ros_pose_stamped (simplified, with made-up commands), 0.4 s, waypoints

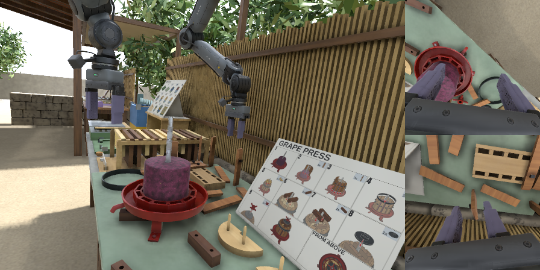R -56 -239 238, -1 0 -100, 61 -79 -1, 40. L 400 39 310, 0 0 -100, 77 -63 0, 94. Base. Camera 228 695 396, -15 -97 -18, -99 14 9
right_pose: {position: {x: -0.0562, y: -0.2395, z: 0.2380}, orientation: {x: -0.946, y: -0.323, z: 0.005, w: 0.002}}
right_gripper: {position: 0.0398}
left_pose: {position: {x: 0.3996, y: 0.0392, z: 0.3101}, orientation: {x: -0.903, y: -0.429, z: -0.001, w: 0.000}}
left_gripper: {position: 0.0940}
base: {forward: 0.0000, left: 0.0000, turn_left: 0.000}

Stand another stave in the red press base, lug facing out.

right_pose: {position: {x: -0.0814, y: -0.2532, z: 0.2353}, orientation: {x: -0.935, y: -0.354, z: 0.000, w: 0.003}}
left_pose: {position: {x: 0.4000, y: 0.0397, z: 0.3100}, orientation: {x: -0.903, y: -0.429, z: -0.001, w: 0.001}}
base: {forward: 0.0001, left: 0.0001, turn_left: 0.000}
